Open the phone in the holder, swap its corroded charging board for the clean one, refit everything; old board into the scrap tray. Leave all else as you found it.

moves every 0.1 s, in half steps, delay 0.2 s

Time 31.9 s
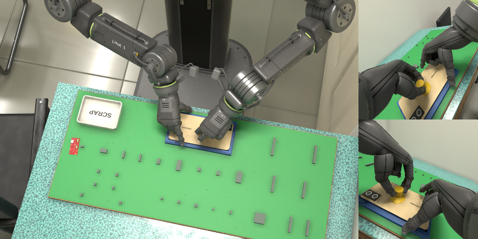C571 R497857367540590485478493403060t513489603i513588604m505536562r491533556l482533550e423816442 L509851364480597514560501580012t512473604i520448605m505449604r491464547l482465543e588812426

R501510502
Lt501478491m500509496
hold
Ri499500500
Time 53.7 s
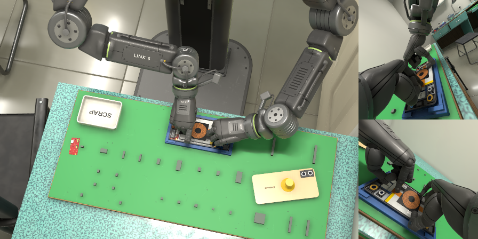C571 R501858366512598485478488403028t513513591i513568592m505538553r491535547l482535543e428801415 L515857363462592507592538508000t517463567i514457605m505464563r492466555l481467550e588810422

R494462468504500499500e496476478
R488468434507500497500e501468470
R483482404509500496500e510464464 L494506502
R480492384511500496500e522464462 L494494502i498491501
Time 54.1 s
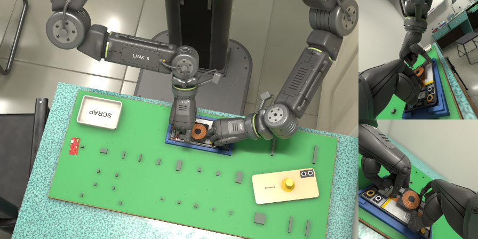C571 R500854362512598486478489403028t513513591i513568592m505538553r491535547l482535543e428798412 L515857363462592507592538508000t517463567i514457605m505464563r492466555l481467550e588810422

R479498375512500498500e532464460 L497484503500498500500
R480504379512500498500e544466462 L511478500498490507500i499492501
R483514391511500496500e555472469 L530480500497478514500i500500499
R488532421e557486481 L542492497495470521500i501506499
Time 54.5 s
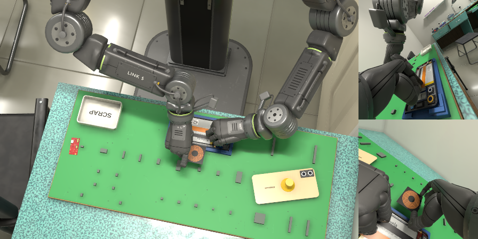C571 R497853343514599494478497402028t513513591i513568592m505538553r491535547l482535543e432792405 L515856363462592507592538509000t517463567i513453606m505464563r492466555l481467550e590810423

R491548452 L544506498496466523500i501506498
R495554481 L532522499497474516500i501504499
R495548493 L517530500
R496530500 L504526500i500501500
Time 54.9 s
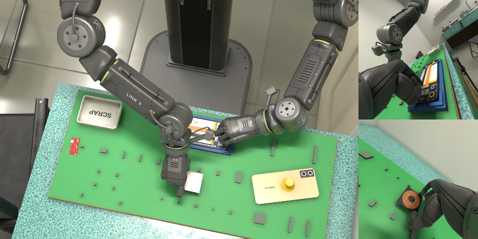C571 R495858330515599498478501402028t513513591i513568592m505538553r491535547l482535543e441791403 L521855362451587498585548523000t517463567i514459605m505464563r492466555l481467550e591810432

hold
R499504503
L499508498500500500500
Li500503499
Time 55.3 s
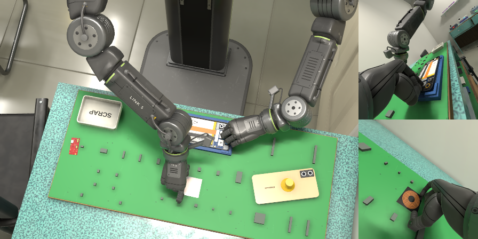C571 R495863330515599497478501402028t513513591i513568592m505538553r491535547l482535543e443792404 L522857362449586495583550526000t517463567i514458605m505464563r492466555l481467550e590811433

L497508499
R498500501
Rt500503500i500496500m500500501r500501500 Li500504499
R498496501t500498506i500501506m500499504r500500501l500500501
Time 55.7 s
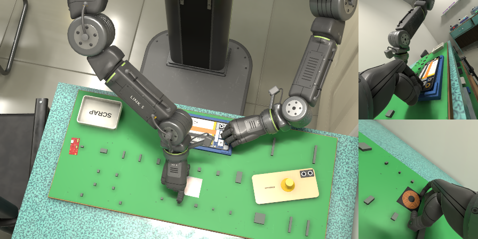C571 R495863330515599497478501402028t513513591i513568592m505538553r491535547l482535543e443792404 L522857362449586495582551526000t517463567i514458605m505464563r492466555l481467550e590811433

R498494501t500491509i500506508m500499507r500499505l500499504
R498492501t499489509i500509509m500501506r500498507l501498504
R499496503t500487506i500513506m500500505l500499503
R499498503t499486503i500512504m500500504r500500504l500500502
R499498503t499486501i500510501r500500502l500500501
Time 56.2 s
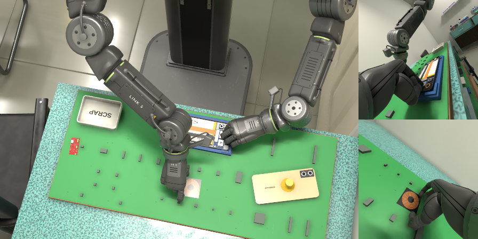C571 R495861329515599497478500402033t513509599i513573600m505537559r491534553l482534546e442792403 L522857362449586495582551526000t517463567i514459605m505464563r492466555l481467550e590811433

R501496502l500500501
R500492500t500499500l500500501
R500486500t500504500l500500501
R500484500
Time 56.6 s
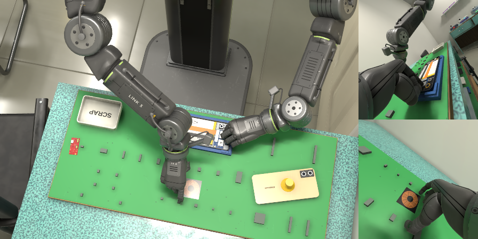C571 R495860330515599497478501402051t513495601i513579603m505537562r491534555l482534548e442792403 L522857362449586495582551526000t517463567i514459605m505464563r492466555l481467550e590811433

Rt500503500
Ri500501500l501500501
Rt499501500i500496500
Rt499500500i500495500
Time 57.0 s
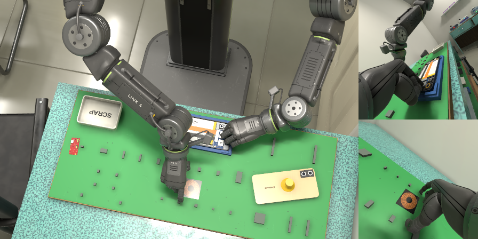C571 R495858330515599497478501402048t513500601i513584602m505537563r491534555l481534549e441791403 L522857362449586495582551526000t517463567i514459605m505464563r492466555l481467550e590811433

R498500501l500499501 Li501503499
R498498501t501502498i500496497
R498490501t501507492i500491491
R501482504t501512490i500488490 Li500503499
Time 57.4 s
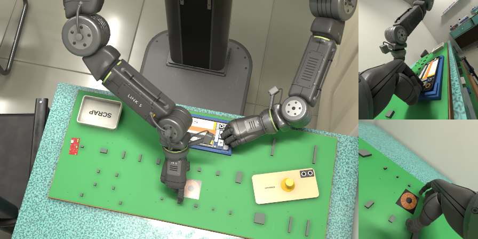C571 R495858330515599497478501402044t512501601i513578602m505537563r491534556l482533550e441791403 L522857362449586495582551526000t517463567i515459605m505464563r492466555l481467550e590811433

R511474517t501511491i501489492
R524474536t500505498i500501500
R543480565t500503499i501495498m500500499r500500499l500500499e489506506
R558490587501498502500t500502499i500497499m500499500r501500500l501500500e497514510 Li500504498
